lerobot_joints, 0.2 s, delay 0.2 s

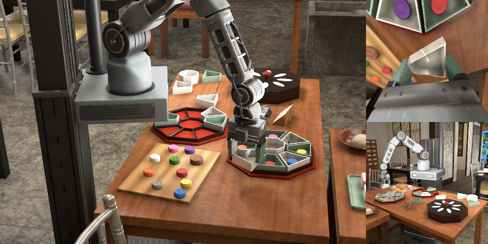R joints 39 45 108 -1 27 84, 399 -272 94, 0 -1 -100, 85 -52 1, 73. Torso joints 545. Base. Camera 192 -1629 834, 2 91 -42, 100 -3 -2
{"j1.pos": 38.5, "j2.pos": 45.1, "j3.pos": 107.6, "j4.pos": -1.2, "j5.pos": 26.9, "j6.pos": 84.2, "grip.pos": 77, "t1.pos": 545.3, "forward.pos": 0.0, "left.pos": 0.0, "turn_left.pos": 0.0}

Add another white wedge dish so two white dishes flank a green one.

{"j1.pos": 27.7, "j2.pos": 36.6, "j3.pos": 127.7, "j4.pos": 0.1, "j5.pos": 15.8, "j6.pos": 104.6, "grip.pos": 71, "t1.pos": 545.3, "forward.pos": 0.0, "left.pos": 0.0, "turn_left.pos": 0.0}
